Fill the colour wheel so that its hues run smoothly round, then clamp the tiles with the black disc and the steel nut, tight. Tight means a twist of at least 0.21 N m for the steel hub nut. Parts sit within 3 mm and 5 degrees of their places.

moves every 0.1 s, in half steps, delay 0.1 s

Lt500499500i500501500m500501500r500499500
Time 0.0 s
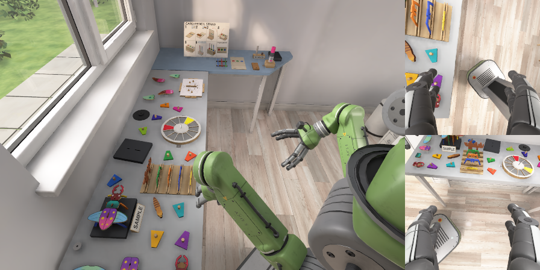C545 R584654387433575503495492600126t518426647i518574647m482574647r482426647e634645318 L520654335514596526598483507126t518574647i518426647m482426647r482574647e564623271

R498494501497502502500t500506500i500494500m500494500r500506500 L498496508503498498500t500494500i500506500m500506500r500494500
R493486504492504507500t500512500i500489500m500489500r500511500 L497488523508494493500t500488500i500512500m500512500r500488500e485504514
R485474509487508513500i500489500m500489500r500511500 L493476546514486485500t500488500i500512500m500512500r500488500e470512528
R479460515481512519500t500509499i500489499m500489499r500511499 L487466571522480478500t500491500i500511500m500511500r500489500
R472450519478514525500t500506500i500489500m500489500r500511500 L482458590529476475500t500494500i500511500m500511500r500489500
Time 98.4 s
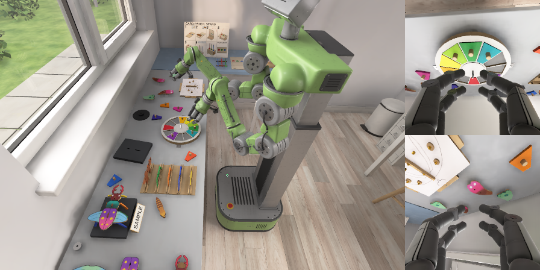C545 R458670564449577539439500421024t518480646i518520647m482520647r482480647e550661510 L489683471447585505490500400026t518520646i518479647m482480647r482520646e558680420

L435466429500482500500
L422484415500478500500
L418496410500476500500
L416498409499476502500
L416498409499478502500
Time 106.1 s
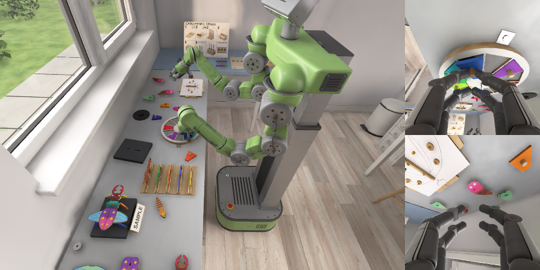C545 R458670564449577539439500421024t518480647i518520647m482520647r482480647e550661510 L483696458491585553401500484008t518511646i518488646m482492644r482505644e551682406

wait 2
L501500496500498500500
L501502496
L501504498
L501506498
L502508499t500496498i500505498m500501500r500499500
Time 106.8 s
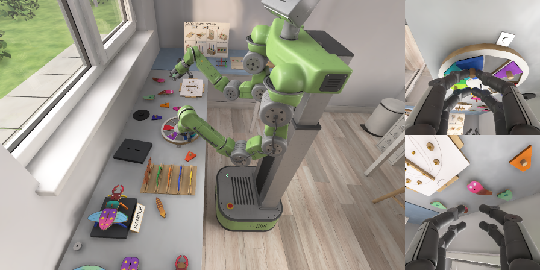C545 R458670564449577539439500421024t518480646i518520647m482520647r482480647e550661510 L482696458491585552401500483008t518511646i518488646m482492644r482506644e552683406

L502508499t500499499i500502499
L502506501t500501500i500499500m500499500r500501500
L502504501t500501500i500499500m500499500r500501500
L502502499t500502500i500498500m500498500r500502500
Lt500503500i500497500m500497500r500503500
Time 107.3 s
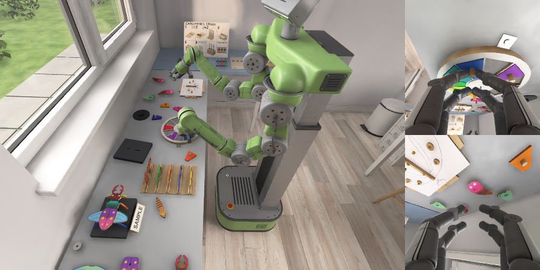C545 R458670564449577539439500421024t518480646i518520647m482520647r482480647e550661510 L482698458491585552401500483010t518513647i518487647m482491644r482506644e552683406

Lt500505500i500494500m500494500r500507500
Li500493500m500494501r500509501
Lt500504500i500493500m500494502r500508502
L500498500m500496502r500506502
R500500494 L500484500i500496501m500497501
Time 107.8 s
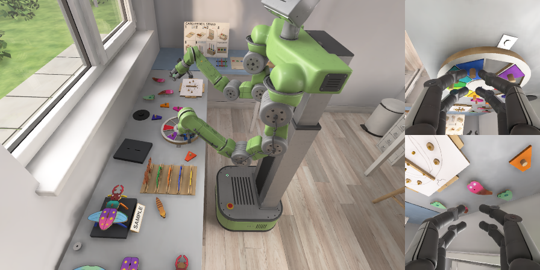C545 R458670564449577539439500421024t518480646i518520647m482520647r482480647e550661510 L483698458491585552401500483021t518518646i518481646m482485645r482515645e553683406

R497500489500502500500 L502466499t500502500i500496501m500496501r500504501
R495502482500504500500 L502446499i500500501
R493504475500504500500 L499432496502498501500t500501500i500501500
R487508465500506500500 L491426487502494501500i500502500m500499500
R483510458500508500500 L482426474502486501500
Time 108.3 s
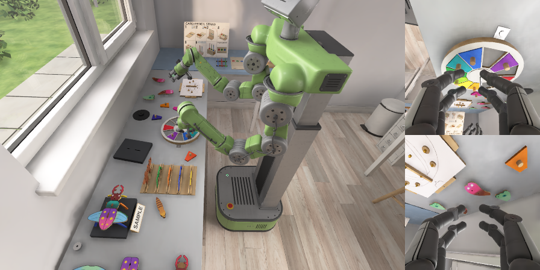C545 R457671561450577540437500422024t518480646i518520647m482520647r482480647e549662509 L482689458490584553402500483027t518521646i518478647m482480647r482520647e549680407

R479512450500510500500 L462442450502474501500
R478514446500510500500 L444462426502462501500
R477514443500510500500 L435480409502454501500
R475512441499510502500 L432490402504450501500
R475512441499510502500 L438494397503448503500
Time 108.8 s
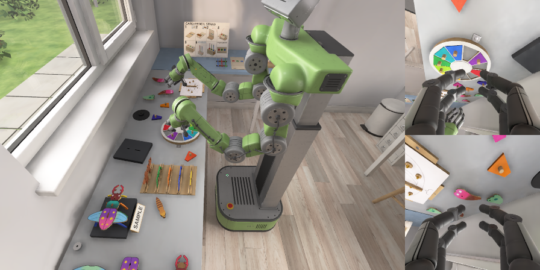C545 R451675549454577545431501428024t518480647i518520647m482520647r482480647e546662505 L471676443477584550409500458026t518521646i518479647m482480647r482520647e542675404

R477514443500510500500 L445494393501448502500
R477516443500512500500 L455494389501450502500
R477514443500512500500 L462496385501450502500
R475514441500510500500 L471496384501450502500
R475512443499510502500 L475496383499450504500
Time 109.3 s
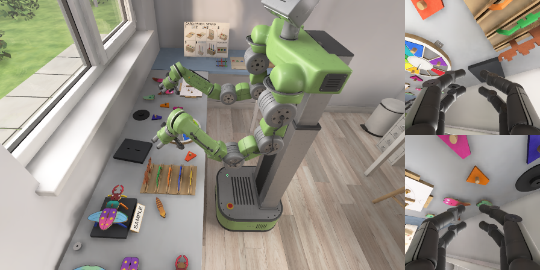C545 R445679534459577549424501435024t518480646i518520647m482520647r482480647e541662500 L456674414455582537438501422025t518521646i518479647m482480647r482520647e539677397

R477514443499510502500 L482494382499450504500
R477514443500510500500 L488494382499448504500
R475514443500510500500 L495494380499446504500
R475514443500510500500e467482476 L501494380499444504500
R477514443498510499500 L509494380499442504500
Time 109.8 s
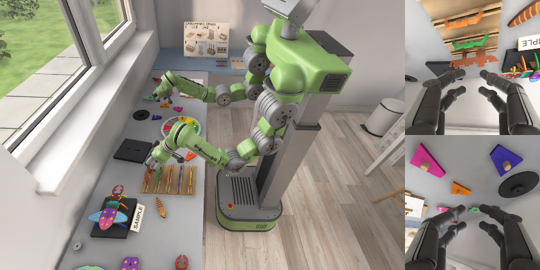C545 R438683519464576553418501443024t518480647i518520647m482520647r482480647e533661494 L451673382442580513479500402025t518521646i518479647m482480647r482520647e539678390

R478514446498510501500 L514494384499440504500
R481514451499508502500 L522494388499436504500
R483510458500508500500 L526492393499436504500
R485508466500506500500 L532492403497440503500
R489506474499506502500 L530492415495446503500
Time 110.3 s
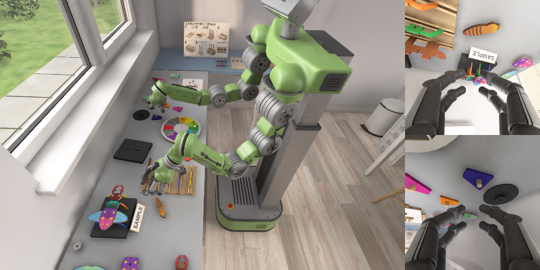C545 R432686505469576556413501451024t518480646i518520647m482520647r482480647e524657488 L454672351441578480533501406025t518521646i518479647m482480647r482520647e540679386

R493506481 L524494438498458501500
R495502488 L517496461498472501500
R499500496498500499500 L509498482
L505498495498496499500
hold
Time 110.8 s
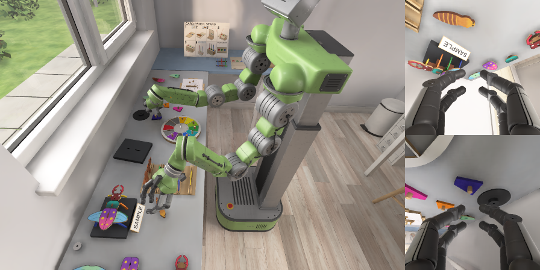C545 R429688500470576557412500453024t518480646i518520647m482520647r482480647e521655485 L460671335449577461561500421025t518521646i518479647m482480647r482520647e540678384

L501498504
hold
hold
L501496502
R501500502
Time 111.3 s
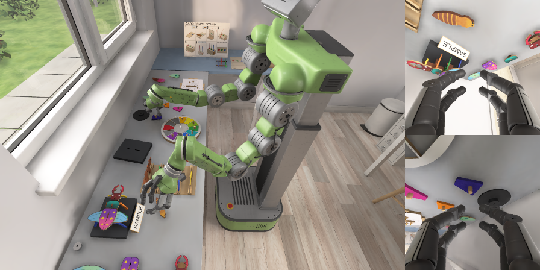C545 R429688500470577557412500453024t518480647i518520647m482520647r482480647e521655485 L460671335450577460562500421025t518521646i518479647m482480647r482520647e539678384

hold
R501498502 L501498502
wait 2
R502514507
R501532513
R502544515
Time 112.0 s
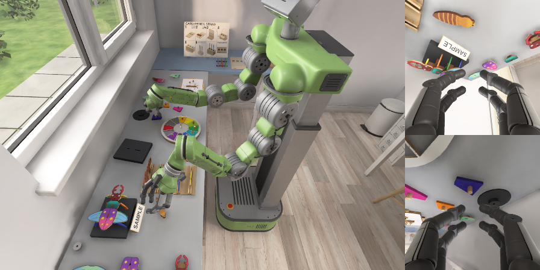C545 R429689501470577557412500453024t518480646i518520647m482520647r482480647e521656485 L460671335450577460562500421025t518521646i518479647m482480647r482520647e539678384

R501544513
R502540509
R503532503t500503500i500497500m500497500r500503500
R502520501t500508500i500495500m500495500r500505500
Rt500505500i500495500m500495500r500505500
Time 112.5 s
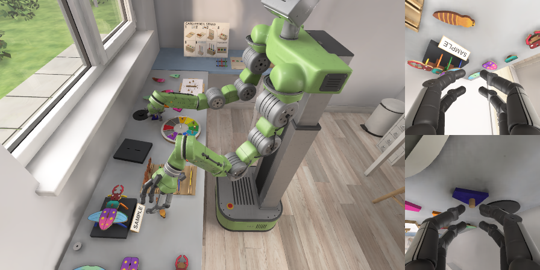C545 R429700503470577557412500453024t518480647i518520647m482520647r482480647e522661487 L460671335450577460562500421025t518521646i518479647m482480647r482520647e539678384

R502500501t500505500i500495500m500495500r500505500
Rt500504500i500495500m500495500r500505500
R502500501t500501500i500499500m500499500r500501500
Rt500504498i500493497m500493497r500507497
Rt500509496i500486494m500487494r500513494
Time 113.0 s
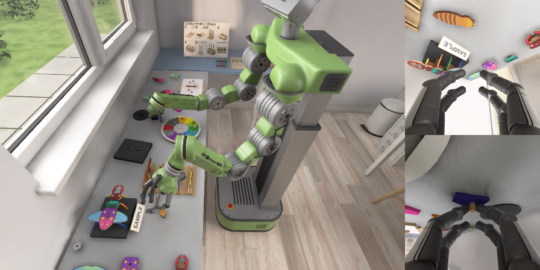C545 R429701503470577557412500453010t518488647i518514647m482513647r482487647e523661487 L460671335450577460562500421025t518521646i518479647m482480647r482520647e539678384

Rt500514494i500480491m500481491r500519491
hold
hold
R501482502
R502464501
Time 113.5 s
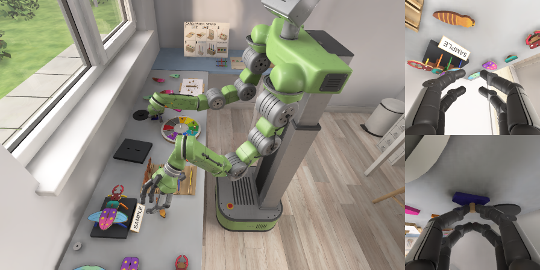C545 R429701503470577557412500453006t518489646i518512646m482506643r482494643e522661487 L460671335450577460562500421025t518521646i518479647m482480647r482520647e539678384

R504444499500498500500
R510432493500492500500
R524432476500478500500e531486501 Le498502499
R541444460500462500500e558504502
R553468446500448500500e577522507
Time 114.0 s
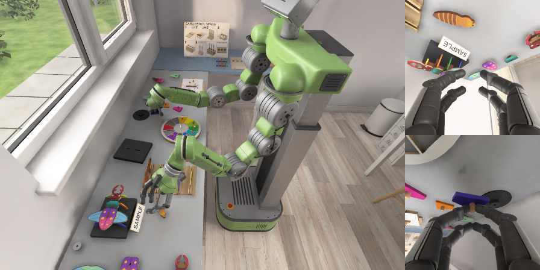C545 R431687500466577554416500446006t518489646i518512646m482506643r482494643e525658486 L459671335450577460562500421025t518521646i518479647m482480647r482520647e539678384

R559488438500440500500e586532512
R560500436502438499500e587532516
R558502435502436499500e582528519
R558502435500436500500e579522522 Le501498502
R558500435498436499500e572518525
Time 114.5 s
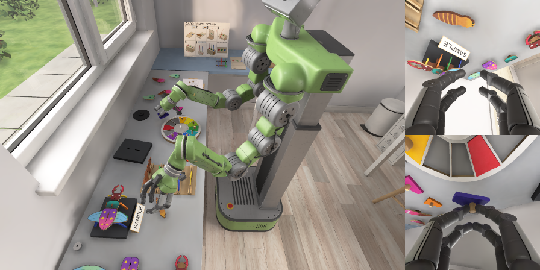C545 R445683484443576531454501411006t518489646i518512646m482506643r482494643e547665490 L460671335450577460562500421025t518521646i518479647m482480647r482520647e539678384

R558500435500436500500e562514524
R558502435501436498500e556512522
R558502435501436498500e548506520
R556502435498436499500e543504518
R554508436498438499500e537504517
